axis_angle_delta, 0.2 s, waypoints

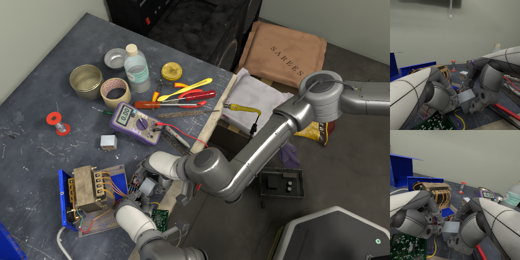R 743 140 27, 20 35 -92, 97 -20 14, 26, tips 15 27 134, 24 70 135, 6 70 135, -11 46 60. L 749 175 25, 27 -59 -76, -95 -5 -30, 0, tips 18 -46 134, 18 -56 136, 7 -49 68, -11 -46 61. Camera 522 303 866, 20 -39 -90, -89 -46 0

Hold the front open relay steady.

right position: -0.1 0.7 -0.1; rotation: 0.85 -0.02 0.53 0.5; gripper: 1.2; thumb: 0.5 4.0 -1.6; index: -0.1 -1.9 -0.7; middle: -0.1 -1.8 -0.8; ring: 0.0 0.0 0.0
left position: -0.1 -0.8 0.2; rotation: -0.87 -0.11 -0.47 1.0; gripper: 0.0; thumb: 0.1 -1.1 -0.4; index: 0.2 1.3 -0.5; middle: 0.0 0.0 0.0; ring: 0.0 0.0 0.0
